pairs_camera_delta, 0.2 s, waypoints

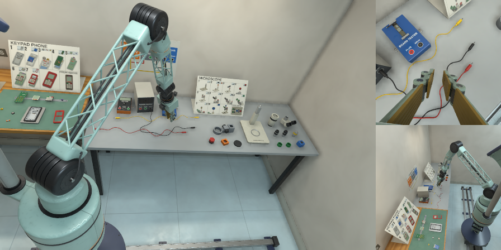R -124 -54 1653, 2 48 88, 70 62 -35, 26. Base. Camera 1940, 17 -71 -69

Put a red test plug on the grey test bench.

position x=+12 y=+7 z=-1 rotation rx=-1.6 ry=+6.1 rz=+1.1 | base forward=+0 left=+0 turn_left=+0.0
